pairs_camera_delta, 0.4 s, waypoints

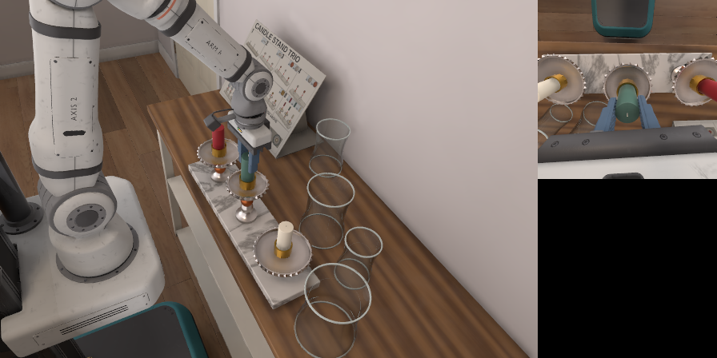R -49 -39 954, -6 71 70, -56 -61 57, 32. Base. Camera 865, 6 -71 -70

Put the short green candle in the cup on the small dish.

position x=+0 y=+4 z=+4 rotation rx=-0.2 ry=+0.1 rz=-0.1 grip=-5
